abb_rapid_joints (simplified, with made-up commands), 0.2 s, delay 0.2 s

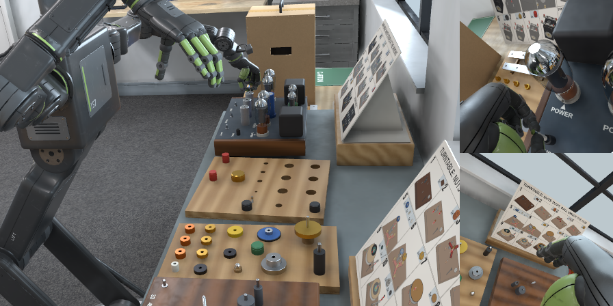R joints 131 65 -85 105 -93 104 -129, 422 -336 453, 0 0 -100, 97 -26 0, 96, tips 15 -12 123, 21 106 124, 4 106 125, -13 107 122, -28 104 102. L joints 84 91 -98 88 68 -55 58, 406 612 91, -4 -15 -99, -64 -75 14, 0, tips 18 -35 106, 19 -52 107, 6 -45 64, -10 -42 57, -22 -41 52. Torso joints 438. Base. Camera 650 -1253 735, -16 89 -42, 99 14 -7
T_ROB_R: MoveAbsJ [130.6,65.0,-84.9,105.3,-92.6,104.2,-128.6], v10, fine, tool0;
T_ROB_R: g_MoveTo 96.0;
T_ROB_R: Set_thumb [15.0,-12.0,123.1];
T_ROB_R: Set_index [21.1,105.6,124.2];
T_ROB_R: Set_middle [4.0,106.3,125.3];
T_ROB_R: Set_ring [-12.5,106.7,121.6];
T_ROB_R: Set_little [-28.1,104.4,102.2];
T_ROB_L: MoveAbsJ [83.7,91.1,-98.1,88.1,68.1,-54.8,57.6], v10, fine, tool0;
T_ROB_L: g_MoveTo 0.0;
T_ROB_L: Set_thumb [17.8,-35.3,105.7];
T_ROB_L: Set_index [19.1,-52.4,107.1];
T_ROB_L: Set_middle [6.5,-44.6,64.3];
T_ROB_L: Set_ring [-9.8,-41.9,57.1];
T_ROB_L: Set_little [-21.8,-41.5,51.7];
Set_torso [437.7];
Set_base [0.0,0.0,0.0];

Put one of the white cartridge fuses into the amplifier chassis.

T_ROB_L: MoveAbsJ [80.7,93.8,-100.2,99.1,45.3,-52.4,76.7], v300, fine, tool0;
T_ROB_L: Set_thumb [18.3,-38.7,104.5];
T_ROB_L: Set_index [19.6,-48.8,104.7];
T_ROB_L: Set_middle [6.4,-44.1,64.8];
T_ROB_L: Set_ring [-9.9,-41.2,57.4];
T_ROB_L: Set_little [-21.5,-41.5,51.6];
